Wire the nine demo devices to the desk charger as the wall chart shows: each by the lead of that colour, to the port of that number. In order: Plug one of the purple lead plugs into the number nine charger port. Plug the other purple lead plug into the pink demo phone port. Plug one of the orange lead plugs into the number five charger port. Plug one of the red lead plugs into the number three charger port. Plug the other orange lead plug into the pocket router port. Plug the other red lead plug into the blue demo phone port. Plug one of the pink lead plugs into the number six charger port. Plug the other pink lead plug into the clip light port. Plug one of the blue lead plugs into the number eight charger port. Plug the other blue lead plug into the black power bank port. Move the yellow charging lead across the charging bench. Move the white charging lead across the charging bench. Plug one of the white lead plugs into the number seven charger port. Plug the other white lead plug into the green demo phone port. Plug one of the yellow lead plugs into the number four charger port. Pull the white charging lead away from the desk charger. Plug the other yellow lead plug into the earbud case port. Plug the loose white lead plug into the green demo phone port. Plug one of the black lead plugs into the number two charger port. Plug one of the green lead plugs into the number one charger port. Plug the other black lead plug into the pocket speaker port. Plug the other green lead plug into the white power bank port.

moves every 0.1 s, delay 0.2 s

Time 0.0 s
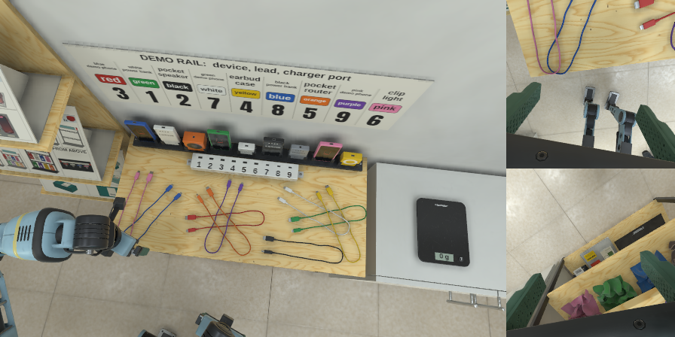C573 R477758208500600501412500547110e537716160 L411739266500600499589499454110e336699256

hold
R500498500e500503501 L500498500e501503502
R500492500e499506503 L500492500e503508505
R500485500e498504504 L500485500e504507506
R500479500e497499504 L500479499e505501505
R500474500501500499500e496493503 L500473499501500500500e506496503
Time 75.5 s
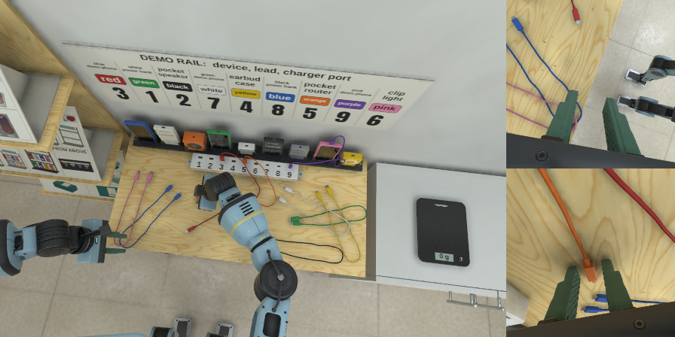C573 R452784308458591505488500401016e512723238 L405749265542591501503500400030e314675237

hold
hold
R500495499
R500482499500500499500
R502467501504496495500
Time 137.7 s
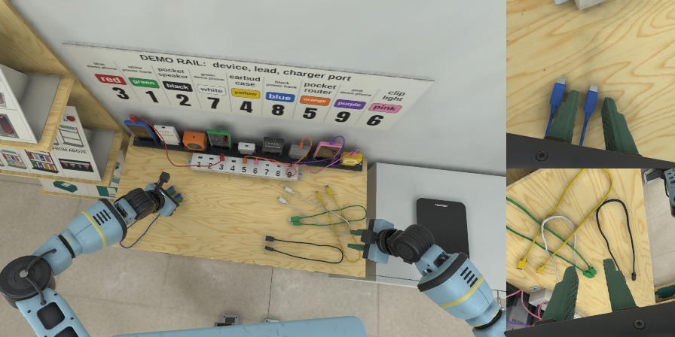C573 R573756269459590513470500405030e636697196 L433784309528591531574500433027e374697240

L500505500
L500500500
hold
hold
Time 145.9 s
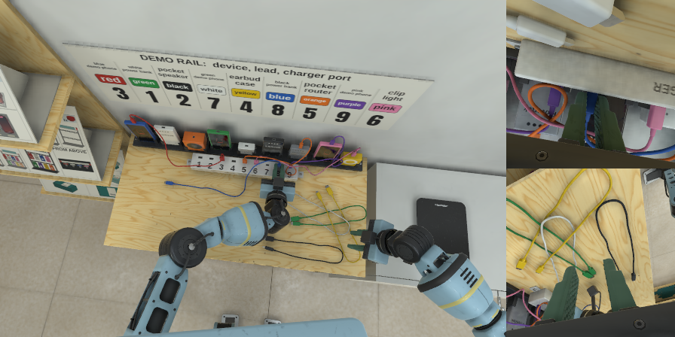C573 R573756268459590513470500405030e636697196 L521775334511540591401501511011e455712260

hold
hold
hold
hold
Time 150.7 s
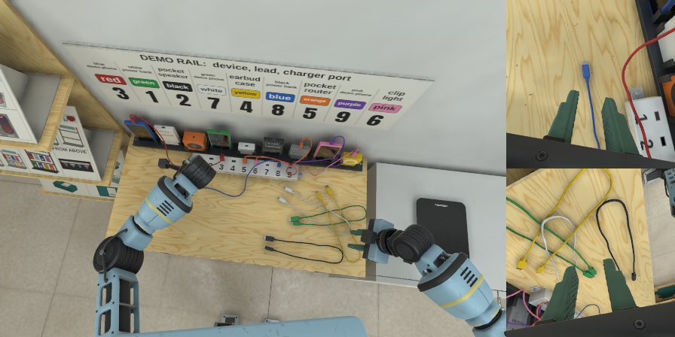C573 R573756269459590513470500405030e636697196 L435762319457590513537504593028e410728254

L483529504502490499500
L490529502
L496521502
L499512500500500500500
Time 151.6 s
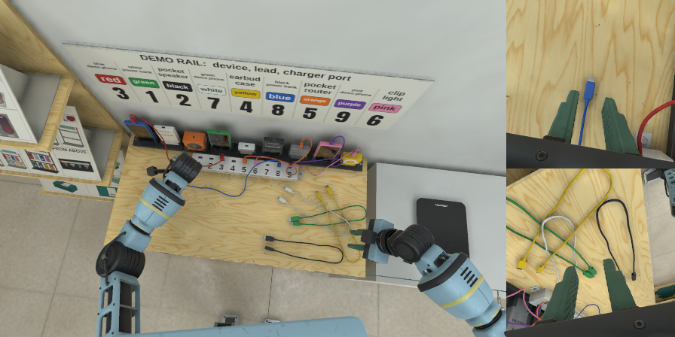C573 R573756269459590513470500405030e636697196 L427776321458591508517500599028e410733251

L492517501
L496514500
L498511500
L499507500
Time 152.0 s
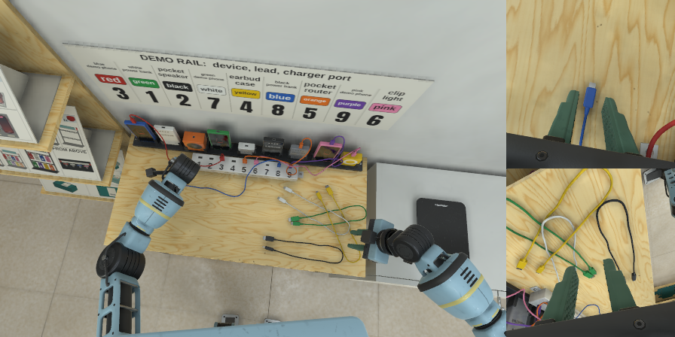C573 R573756269459590513470500405030e636697196 L425781321458591507516500599028e410735250

L500504500
hold
hold
hold
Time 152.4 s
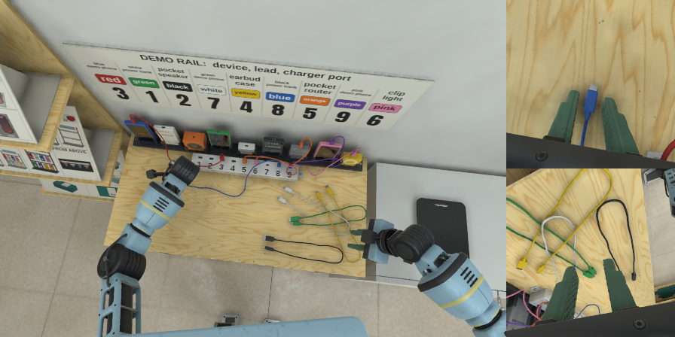C573 R573756269459590513470500405030e636697196 L424785321458591507516500599028e410736250

L500502500
L500504500
L500500500
hold
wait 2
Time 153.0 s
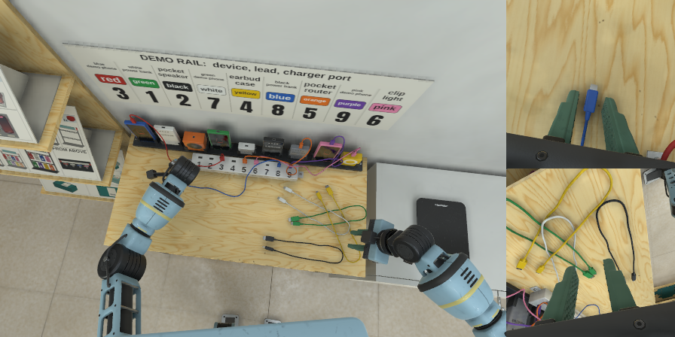C573 R573756268459590513470500405030e636697196 L424785321458591507516500599028e410736250

hold
hold
L500500500500500500472
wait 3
L500498500
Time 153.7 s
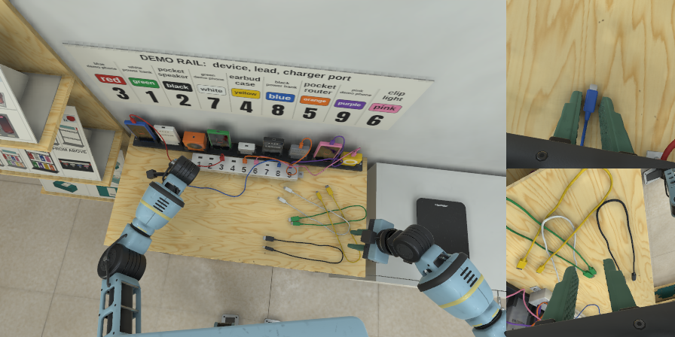C573 R573756269459590513470500405030e636697196 L424785321458591507516500599012e410736250

L500485500
L500471501499501500500
L500465501498510501500
L500466501496520502500
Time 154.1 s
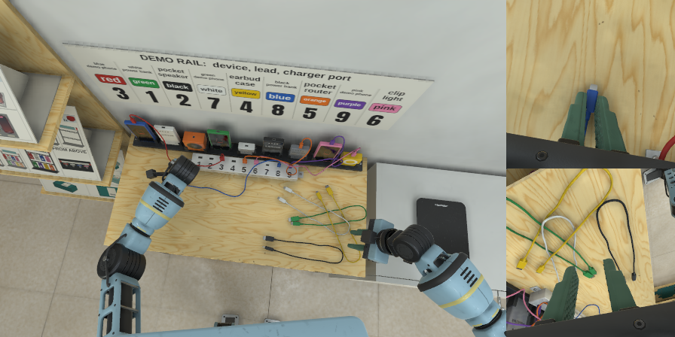C573 R573756269459590513470500405030e636697196 L424782321458591507516500599011e410735250

L501470502495527504500
L503474503495531506500
L508478503495533507500e488486501
L513479503494533507500e491485503
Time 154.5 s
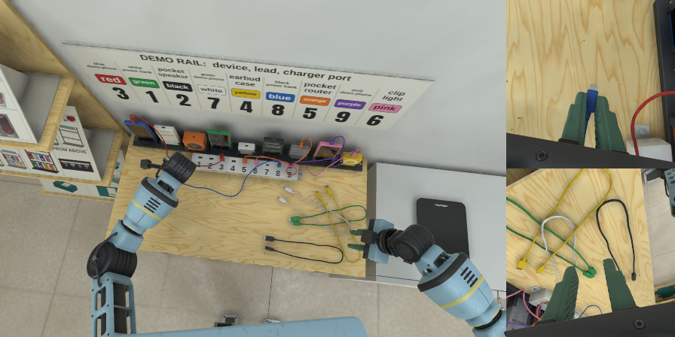C573 R573756269459590513470500405030e636697196 L425767321458590514542505590011e405730251

L517482502494532508500e495488504
L520487502495531509500e499491504
L522489503495531510500e501491504
L523492503495531511500e503491504
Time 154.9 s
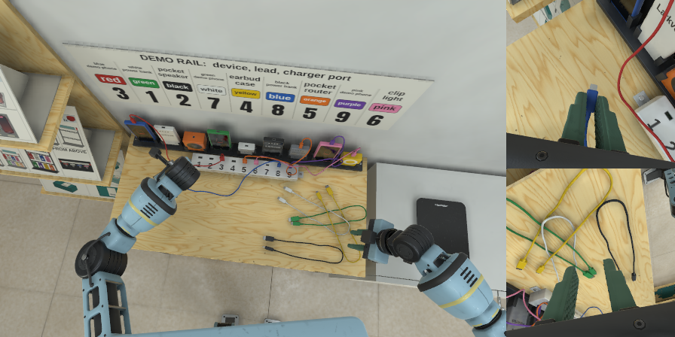C573 R573756269459590513470500405030e636697196 L431758323459586530582521553011e401723253

L525494503496531512500e503492504
L525493503496531513500
L524494502496531514500
L524493503496530514500
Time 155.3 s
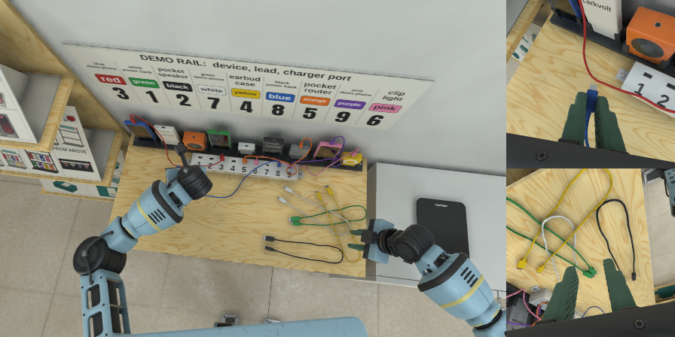C573 R573756269459590513470500405030e636697196 L442754324462581544592539508011e402720254

L525494502496529515500
L525494502497529517500
L524494502498529517500
L525493503498529518500e506486506
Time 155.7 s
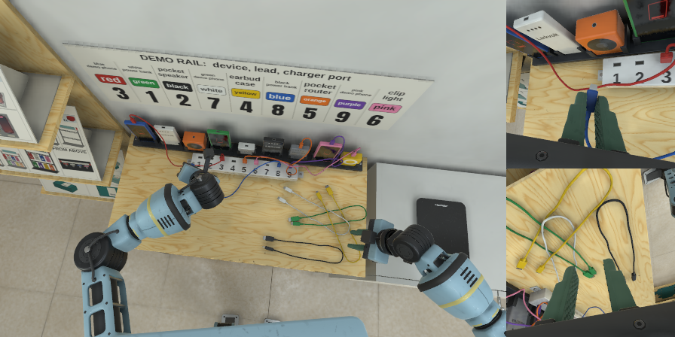C573 R573756269459590513470500405030e636697196 L451751325466576555578555470011e404717256

L525494502498528519500
L525494502498527519500
L525493502499527520500
L525493502500527521500
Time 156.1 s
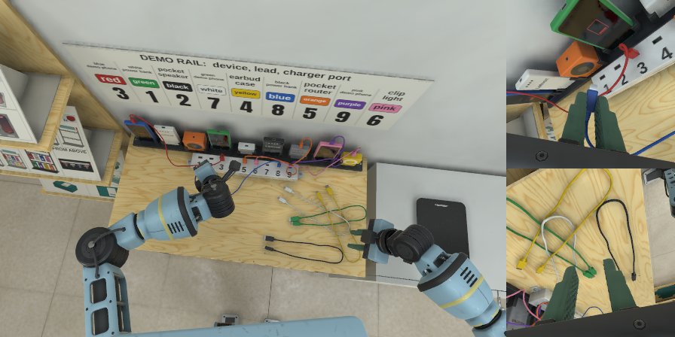C573 R573756269459590513470500405030e636697196 L462749325473569567540571442011e407712259

L524494501500526521500
L524494501500525521500
L525493502501525522500e511483505
L525493502501525523500
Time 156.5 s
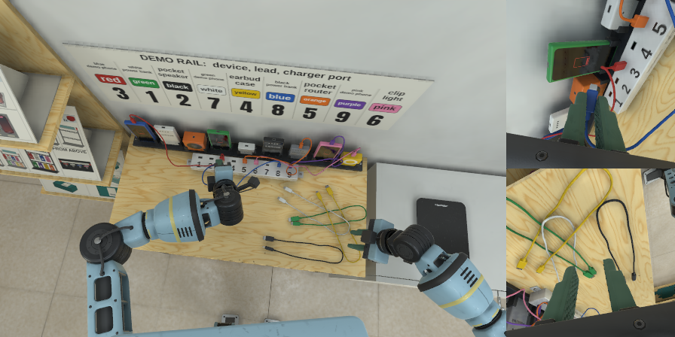C573 R573756269459590513470500405030e636697196 L473746326481562576490576435011e411707261

L525493501502524524500
L525494501503524524500
L525494501503524524500
L524493501503523524500
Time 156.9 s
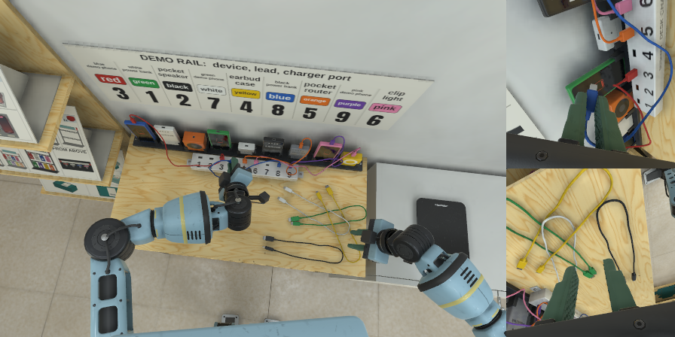C573 R573756269459590513470500405030e636697196 L484743327491555583442565450011e416700263

L525493501504522525500
L525494501505522526500
L524495502506521526500e518481501
L525496504506520524500
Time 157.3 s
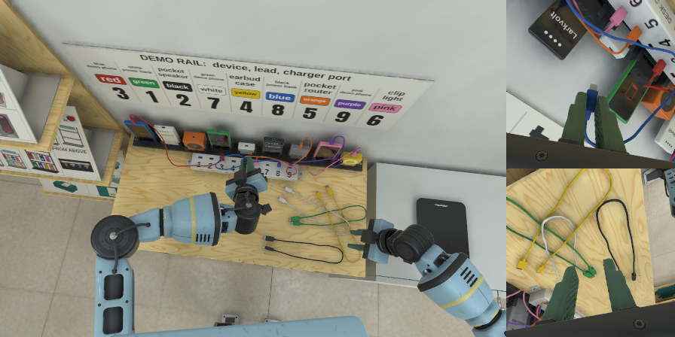C573 R573756269459590513470500405030e636697196 L496740327502549587410538480011e422693264

L528497507504514517500
L530500511502507509500
L526503513501503504500
L518504512
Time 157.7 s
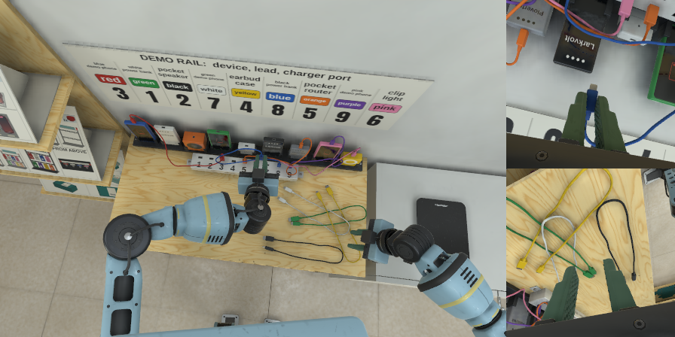C573 R573756269459590513470500405030e636697196 L509738330511543589401504511011e435688264

L509502508
hold
hold
hold
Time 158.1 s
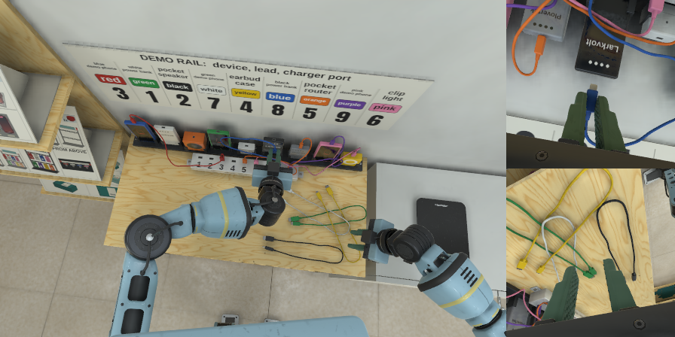C573 R573756269459590513470500405030e636697196 L516740334512543589401502512011e440690264

hold
hold
hold
hold
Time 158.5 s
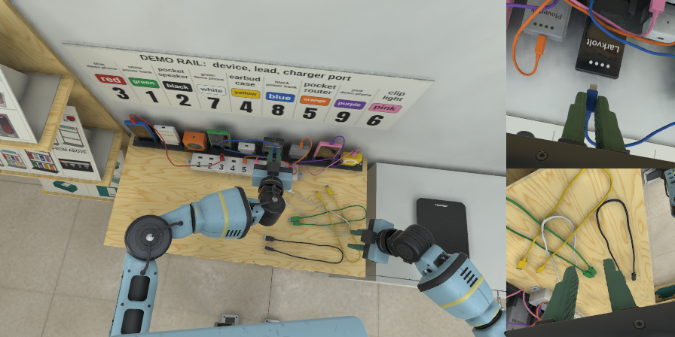C573 R573756269459590513470500405030e636697196 L516740334512543589401502512011e440690264

hold
hold
hold
hold
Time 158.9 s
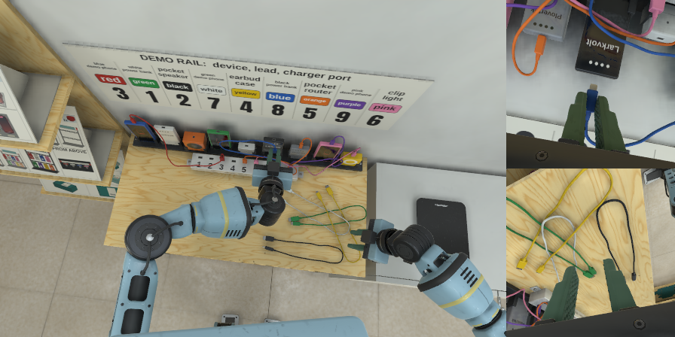C573 R573756269459590513470500405030e636697196 L516740334512543589401502512011e440690264

hold
L500501508
L500502516
L501503522499500501500
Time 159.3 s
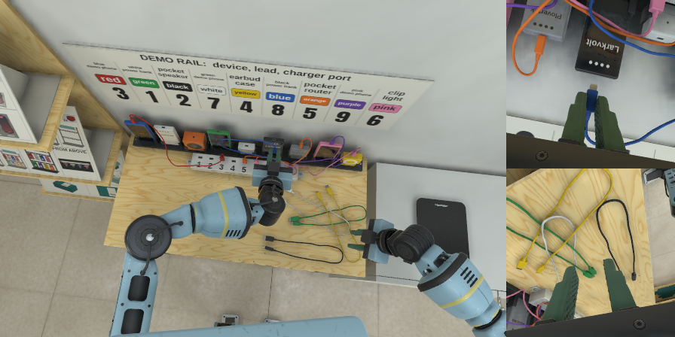C573 R573756269459590513470500405030e636697196 L516740334512543589401502512011e440690264

L501503524
L500504519499501500500
L500505513499501500500
L501505508
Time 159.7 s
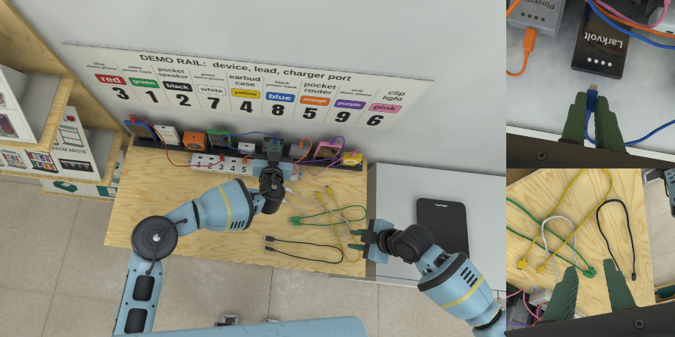C573 R573756269459590513470500405030e636697196 L516741343511544589401501512011e444692264

L501504504
L500502502
hold
hold
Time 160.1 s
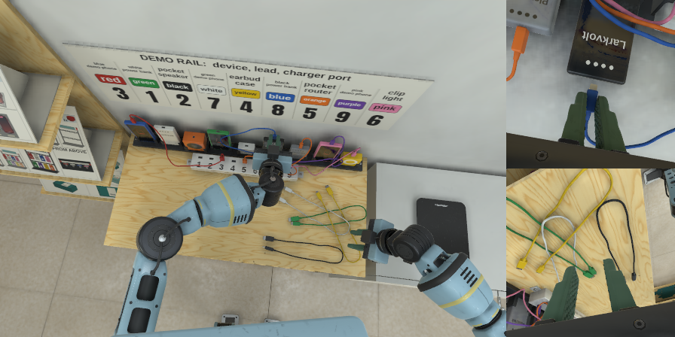C573 R573756269459590513470500405030e636697196 L516743347512545589401501513011e446694263

hold
L500502500
L500505500
L500507500
L500507500
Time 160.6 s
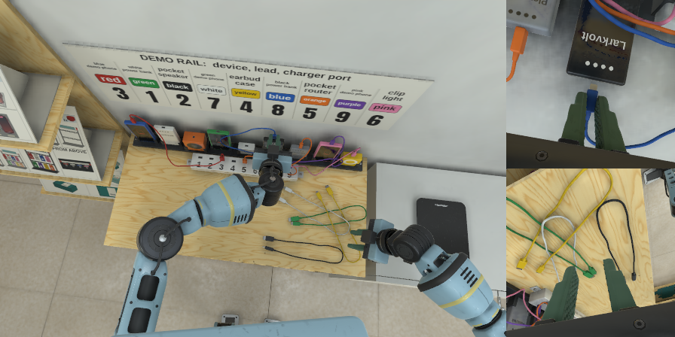C573 R573756269459590513470500405030e636697196 L516744347512545589401501513011e446695263

L500508500
L500510500
L500511500
L500511500
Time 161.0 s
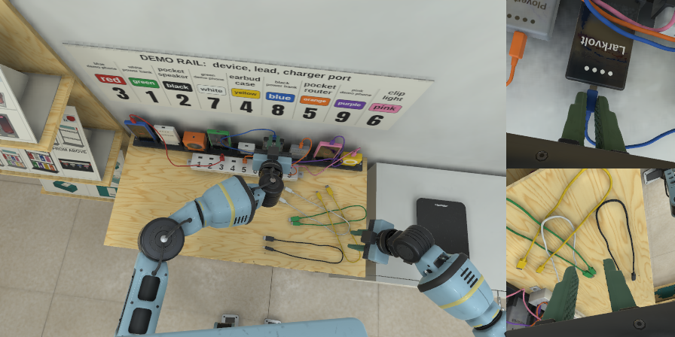C573 R573756268459590513470500405030e636697196 L516745347512543589401501512011e446696263

L500512500
L500511500
L500510500
hold
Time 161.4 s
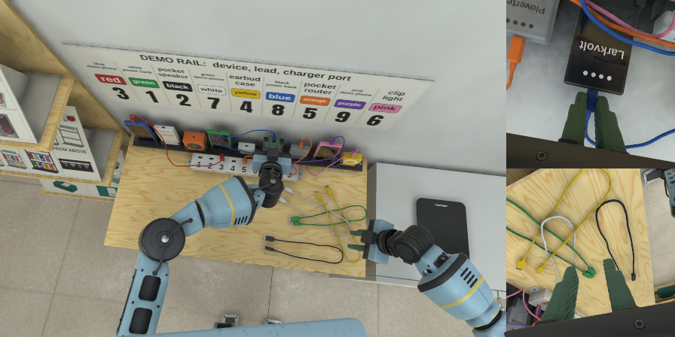C573 R573756268459590513470500405030e636697196 L516746347512543589401501512011e446697263

hold
L500503501499500500500
L500504500497500500500
L500502500
L500500500
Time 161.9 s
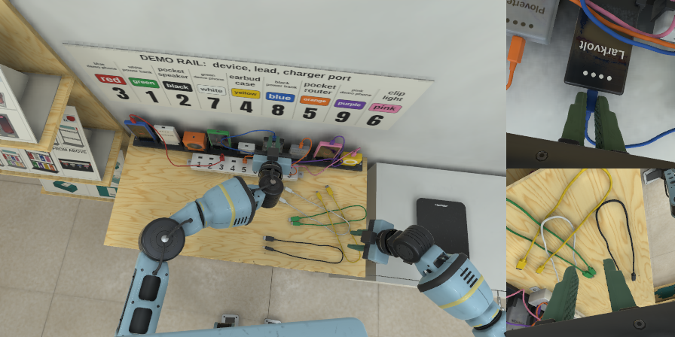C573 R573756268459590513470500405030e636697196 L516746347512544589401501512011e446697263

hold
hold
L500500500500500500512
hold
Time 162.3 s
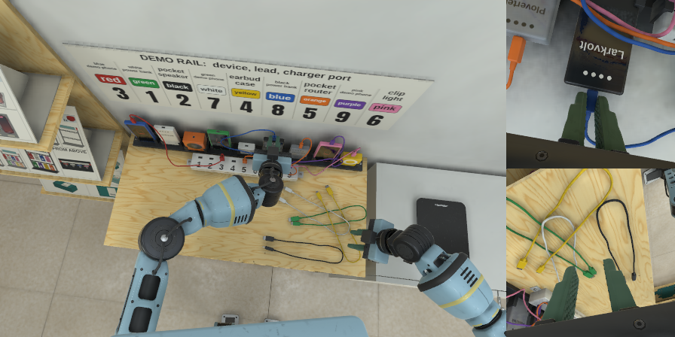C573 R573756269459590513470500405030e636697196 L516746347512545589401502512011e446696263

hold
hold
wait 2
R504508493500495497494 L498496486
R508518486499489494500 L495492471499499500500
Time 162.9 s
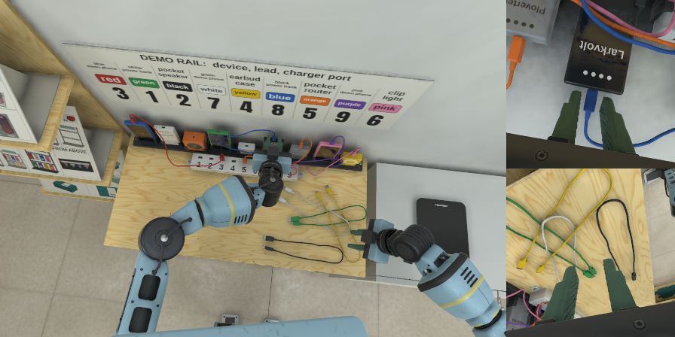C573 R573756269459590513470500405030e636697196 L516746347512545589401502512023e446696263

R512526479499484492500 L489490461496495496500
R514531476499481490500 L482493455491490492500
R514530477499482490500 L473499458486485487500e471491500
R512525481499485491500 L465505463482481484507e468496499
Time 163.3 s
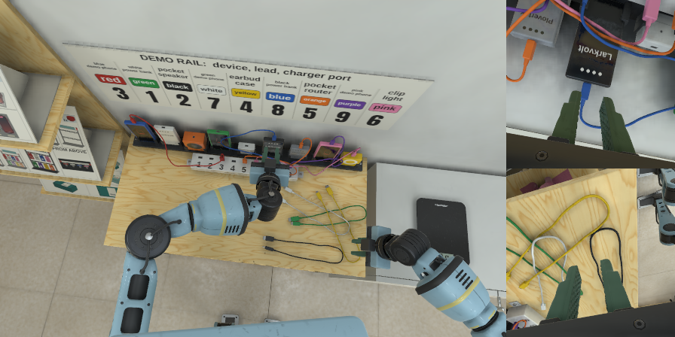C573 R578766260468595504492501400024e636699194 L511742331508550586400508505023e436691264

R509519485499489493500 L461508468481480483500e465502498
R506513490499492496500 L459511471481479482500e461506496
R504507495500495498500 L458512472480479482500
L459511472480479483500
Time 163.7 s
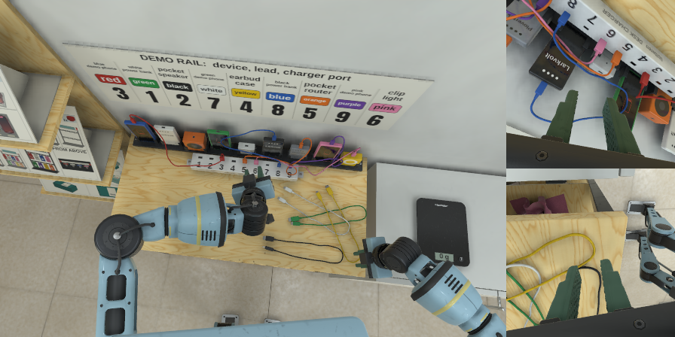C573 R582775254478598498509500400024e637700193 L497744318501568573407527476030e425691264

R500500499 L460510471480479483500
L460511470480479482500
L461510471480479482500
L461510471480479482500e456508477
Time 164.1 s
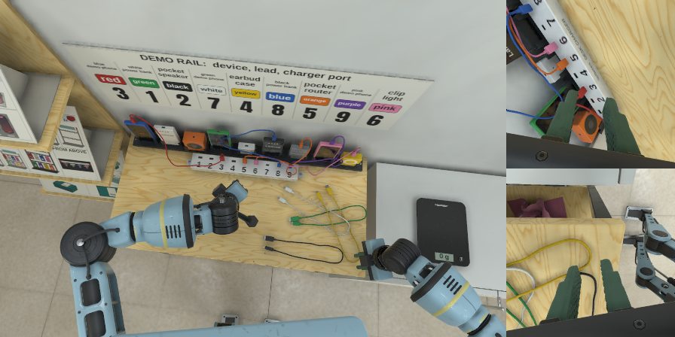C573 R583776253479598498512500401024e637701193 L479748306503586550429537440030e406695260

L462509470480479482500
L462508470480479482500
L462508471480479482500
L464507472481480483500
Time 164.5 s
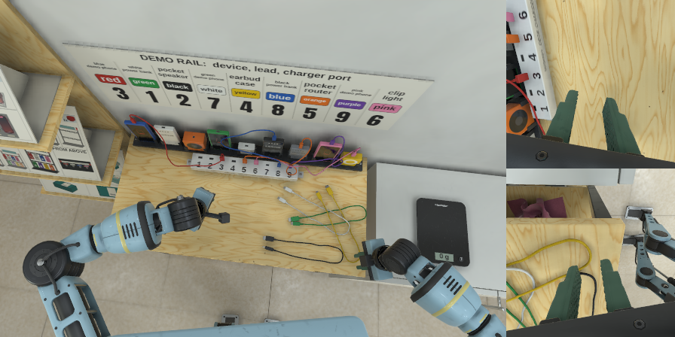C573 R583776253479598498512500401024e637701193 L460753291518596523467528410030e381700246

L468506475483483485500
L474505479485485487500
L481503485489489490500
L486502490492492493500
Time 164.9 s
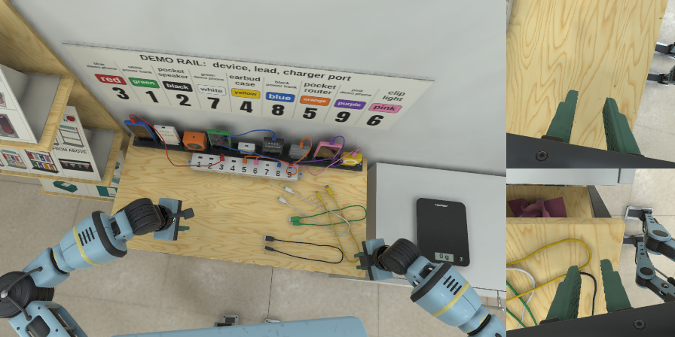C573 R583776253479598498512500401024e637701193 L447755281534594507494510401030e369702234

L492502495496496496500
hold
L500500500
hold
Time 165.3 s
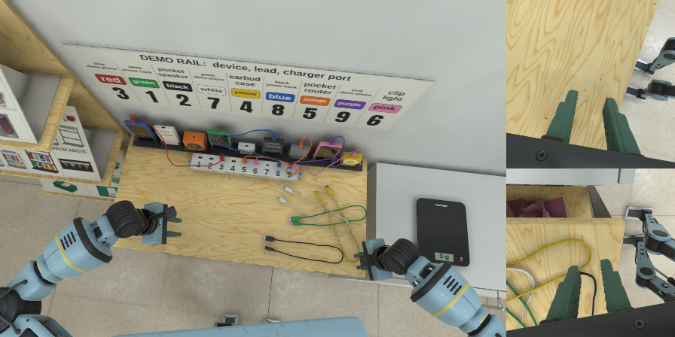C573 R583776253479598498512500401024e637701193 L442756278542590502504500400030e362703225

R499501500
R498505500
R496511499
R496515499499501499500
R497515500
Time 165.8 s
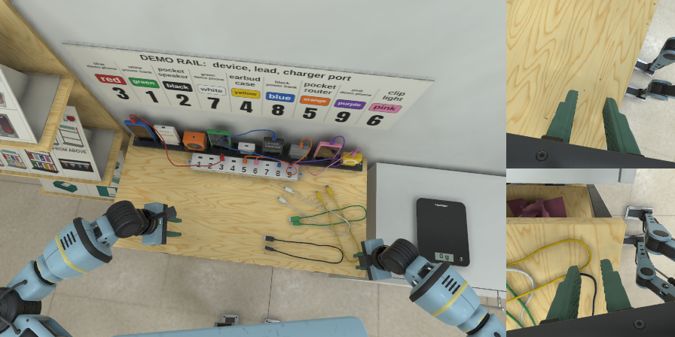C573 R582777253479598498512500401024e637701193 L442756278542591502504500400030e362703225

R499513500
R500510499
R500507499
R500505500
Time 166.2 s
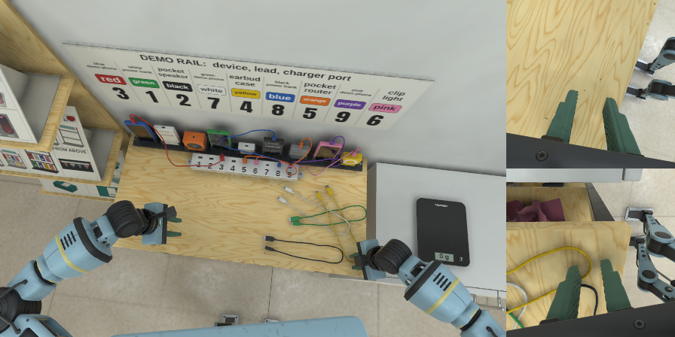C573 R581783253480598497511499401024e636704196 L442756278542591502504500400030e362703225

hold
hold
hold
hold
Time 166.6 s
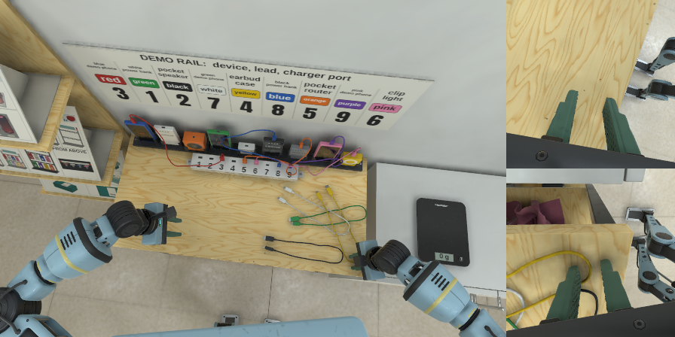C573 R581785253480598497511499401024e635704196 L442756278542591502504500400030e362703225

R500501500
R500503500
R500504500
R500500500
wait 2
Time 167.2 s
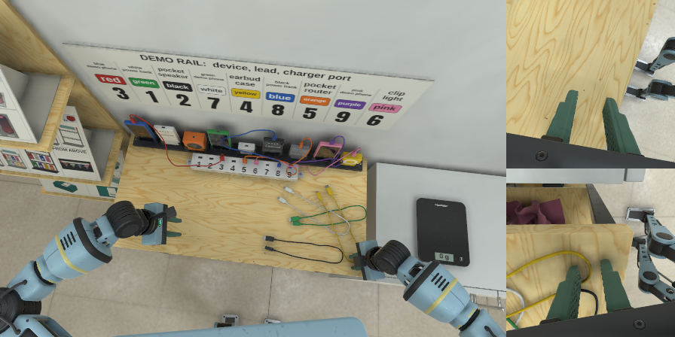C573 R581785253480598497511500401024e635704196 L442756278542591502504500400030e362703225

hold
hold
hold
R500500500500500500476
hold
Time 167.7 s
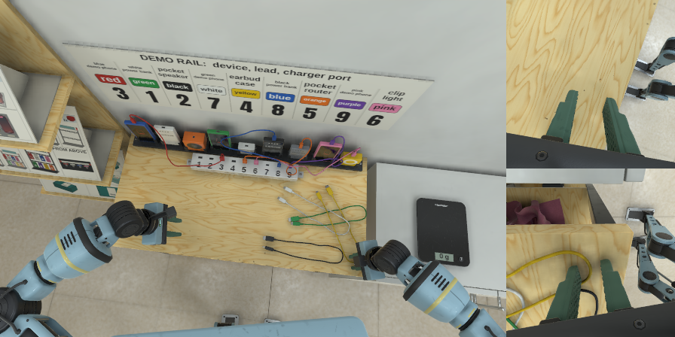C573 R581785253480598497511499401024e635704196 L442756278542591502504500400030e362703225

hold
hold
hold
hold
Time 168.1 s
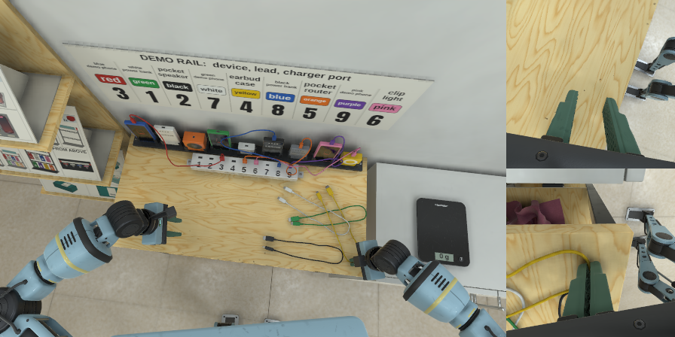C573 R581785253480598497511499401002e635704196 L442756278542591502504500400030e362703225

R499491501
R499481502
R499471503
R498464504
R498461505
